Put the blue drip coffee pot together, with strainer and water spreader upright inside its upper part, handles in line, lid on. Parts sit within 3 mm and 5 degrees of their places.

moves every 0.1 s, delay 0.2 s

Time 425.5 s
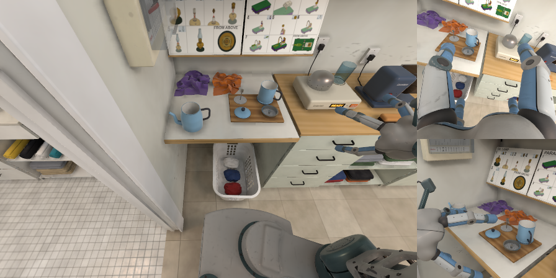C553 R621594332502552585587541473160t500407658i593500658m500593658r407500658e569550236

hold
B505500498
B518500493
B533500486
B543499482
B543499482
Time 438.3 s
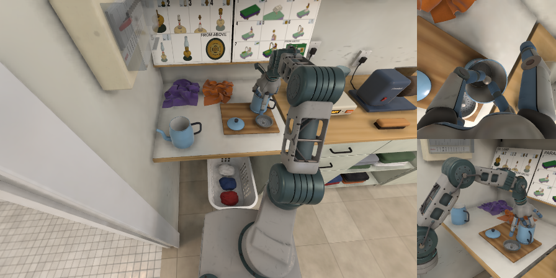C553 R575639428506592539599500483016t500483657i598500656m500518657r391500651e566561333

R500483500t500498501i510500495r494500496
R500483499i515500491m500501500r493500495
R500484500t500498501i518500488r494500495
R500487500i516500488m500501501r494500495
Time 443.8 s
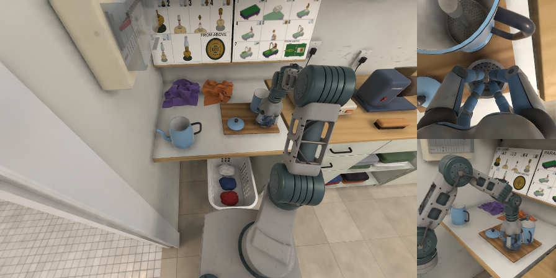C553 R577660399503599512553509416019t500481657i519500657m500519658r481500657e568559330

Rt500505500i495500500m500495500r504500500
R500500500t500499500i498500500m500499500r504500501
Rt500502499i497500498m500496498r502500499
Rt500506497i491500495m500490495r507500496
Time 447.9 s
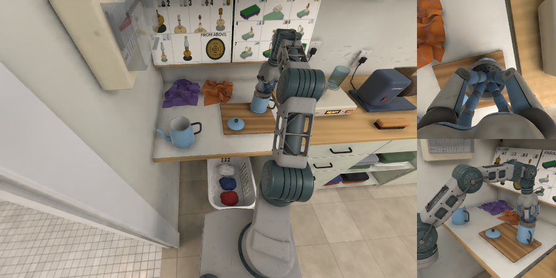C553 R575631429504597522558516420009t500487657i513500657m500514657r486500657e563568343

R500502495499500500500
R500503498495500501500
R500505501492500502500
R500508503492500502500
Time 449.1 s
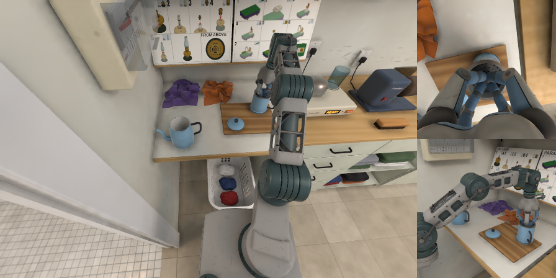C553 R575638428502599510558507419009t500487657i513500657m500514657r486500657e564577350

hold
Rt500506497i490500495m500488494r511500494
R500500500500499500500t500502499i496500498m500496498r504500498
Rt500499500i501500500m500501500r499500500
Rt500497500i503500500m500503500r497500500
Rt500496500i504500500m500504500r496500500
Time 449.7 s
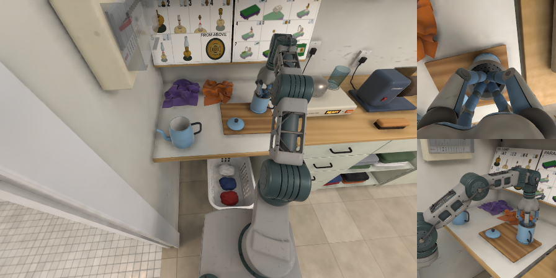C553 R575638428502599510558508419011t500486658i515500657m500515658r485500657e564576350

R500499500
R500494499501500500500t500498500r499500500
R500487498503500500500
R500483496507500499500
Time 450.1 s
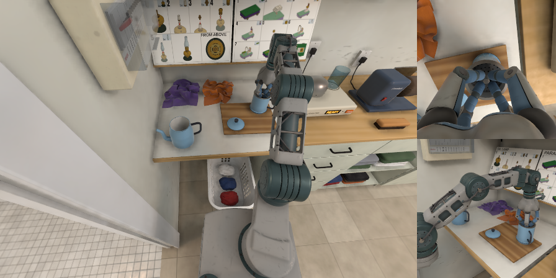C553 R575637428502599511558508419018t500482658i518500657m500519658r481500657e564576349

R500482494510500498500r499500500e503470471
R499481493512500498500
R500482493512500499500
R499486495509500499500
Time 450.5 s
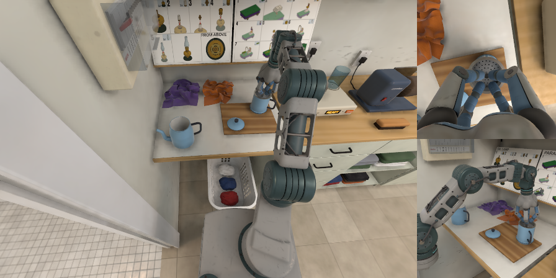C553 R575629427504597524559517421019t500481657i518500657m500519658r481500657e565565339

R499490496506500500500
R500495498503500500500
hold
hold
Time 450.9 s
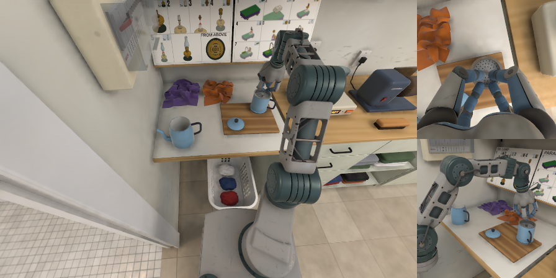C553 R575625425505594534559525423019t500481657i518500657m500519658r481500657e565559331

R499500501
hold
Rt500499500i501500500r499500501
Rt500489504i515500505m500511504r484500506
Rt500465507i552500507m500535507r451500507
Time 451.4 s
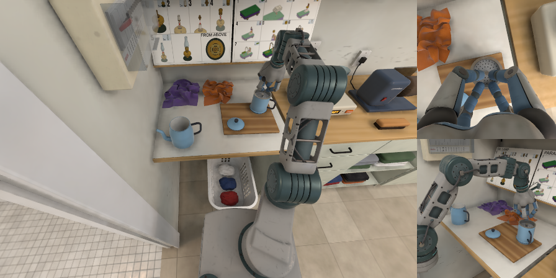C553 R574625425505594534559525423019t500481657i518500657m500519658r481500657e565559332

Rt500447504i575500498m500558503r427500497
Rt500445497i585500477m500561496r416500477
Rt500459493m500543493r441500476
hold
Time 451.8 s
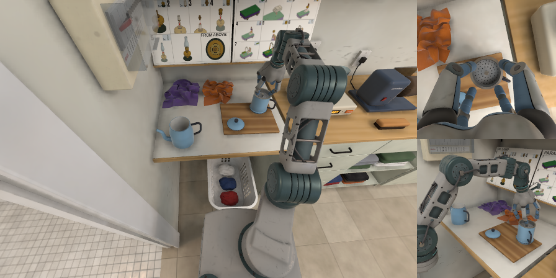C553 R574625425505594534559525423105t500437664i577500663m500561664r424500663e565559332

Ri514500489r486500489
Rt500498499i505500496
Rt500506499i504500497m500495499
R500501499501497499500t500512500m500489500
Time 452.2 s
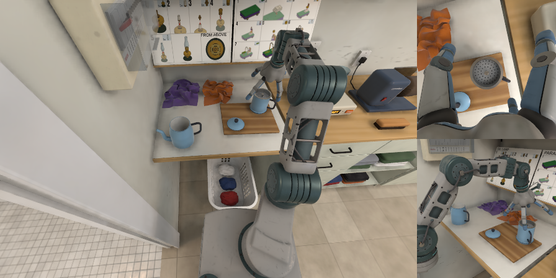C553 R574625425505594534559525423160t500407658i622500640m500592658r378500640e565559332

R500502499503493498500t500511500m500489500
R501502498504489496500t500511500m500489500
R501502497505486495500t500511500m500489500
R501504497505485495500t500510500m500490500
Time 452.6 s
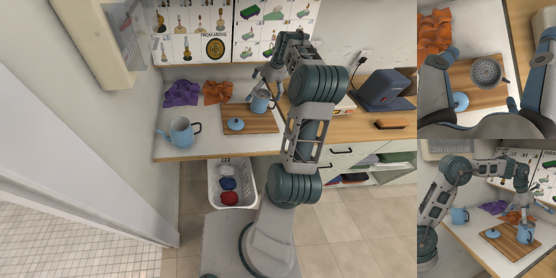C553 R575625425504593537564525428144t500419658i625500638m500582658r376500638e566558329

R501504497505484495500t500502500i499500501m500497500r501500501
R501504497506484494500t500505500i497500503m500491500r503500503
R501504496506484494500t500501500i499500500m500499500r500500501
R501503497506485494500t500505500i499500501m500494500r501500501
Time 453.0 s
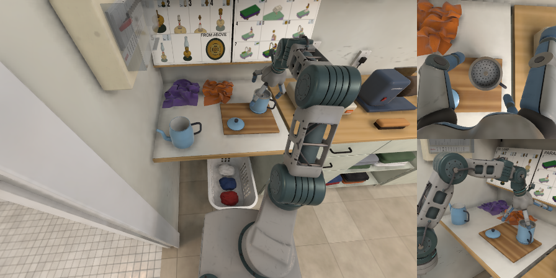C553 R575627424503590544581524446125t500428658i624500638m500572658r376500638e568555324

R502503497506485493500t500500499i501500499m500500499r499500499
R500504497506485493500t500504500i500500499m500494500r501500501
R501504497506485493500t500498500i501500499m500502500r499500499
R501504497507485493500r499500499
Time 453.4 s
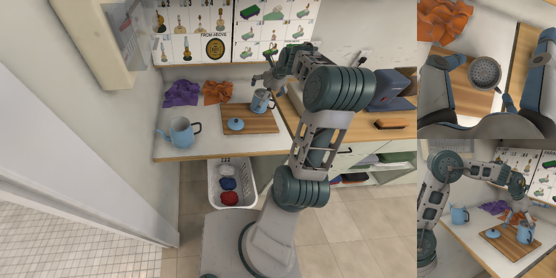C553 R575628423500585553593519469117t500432657i623500639m500568658r377500639e570554319

R502504497507485493500t500498500
R501504497506485493500
R501503497506486493500
R501503498506488494500
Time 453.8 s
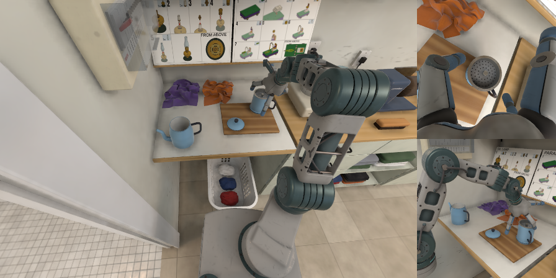C553 R576630422497580560599511492119t500431658i624500638m500569658r376500638e573553315

R501503498505490495500
R501503498503493496500
R500501499502495498500
R500500499501497499500
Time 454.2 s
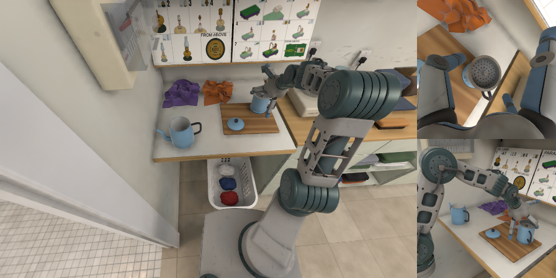C553 R576631421493575566600502509120t500431658i624500638m500569658r376500638e575552313

hold
hold
R500500501
hold
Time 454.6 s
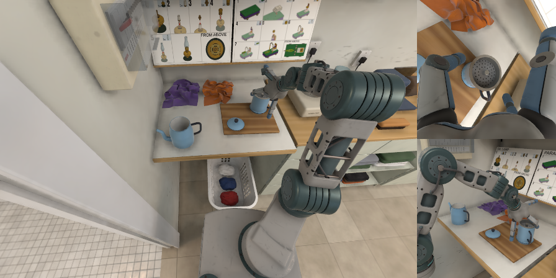C553 R576631421491574566599500513120t500431658i624500638m500569658r376500638e575552313

R500500500
hold
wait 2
R499507504
R499513508
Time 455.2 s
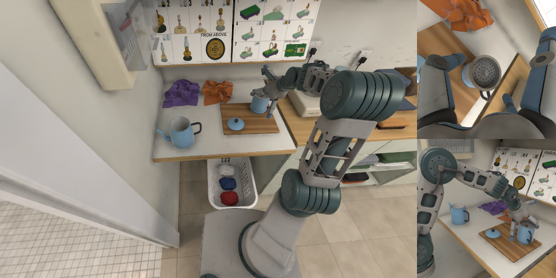C553 R576631421492574566599500513120t500431658i624500638m500569658r376500638e575552313

R499515510
R499513509
R498509507
R498508506t500506500m500495500
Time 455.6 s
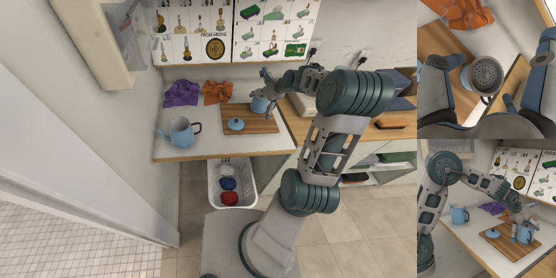C553 R576637425492575566599500513120t500431658i624500638m500569658r376500638e575555318

R499506504t500512500m500489500
R500505503t500512500
Rt500512500m500489500
Rt500511500m500489500
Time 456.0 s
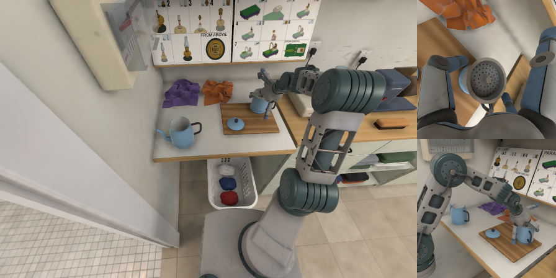C553 R575640427492574566599500513101t500441658i624500638m500561658r376500638e575556321

Rt500505500m500489500
Rt500501500m500499500
Rt500506499i498500502m500491499r501500501
R500500500t500513497i494500505m500483496r504500504
Rt500517496i493500506m500476494r507500506
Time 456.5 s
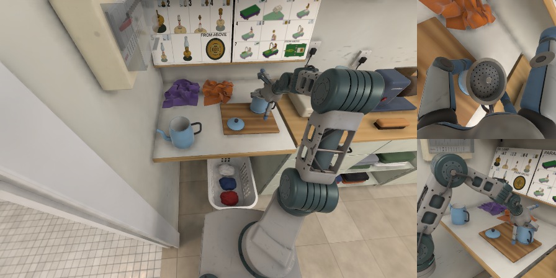C553 R575640427492574566599500513089t500447658i624500638m500555658r376500638e575556321

Ri493500506r507500506
Ri493500505m500475495r507500505
Ri493500505r507500505
R500498500i493500505r507500505
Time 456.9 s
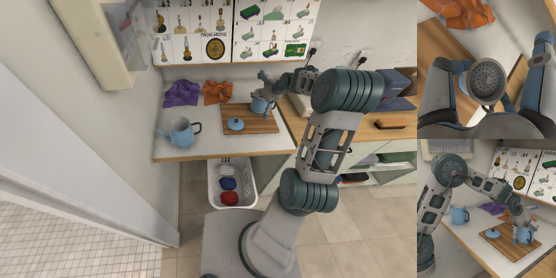C553 R575640427492575566599500513085t500450657i617500645m500554658r383500644e575556321

R500488500i493500505r507500505
R498476499i493500505r507500505
R488466494501496500500
R477463488501492500500i499500500
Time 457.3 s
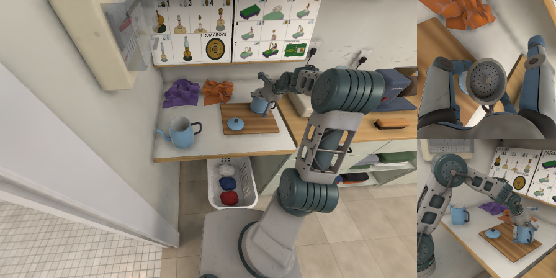C553 R575637427492575566599500513085t500450657i608500651m500554658r391500650e575555319

R466470482500489500500i503500498r499500499
R458480478499486500500
R454485476500484500500i498500501
R455486476500484500500i498500501r502500501
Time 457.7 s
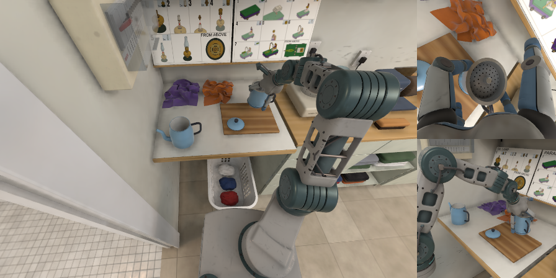C553 R564624421483574565597500525085t500450657i607500652m500554658r394500652e572551310

R455486476500485500500r504500502
R454486477500485500500i498500501r504500502e498498487
R454486476499484500500i497500501r504500502
R455485476499484501500r504500502
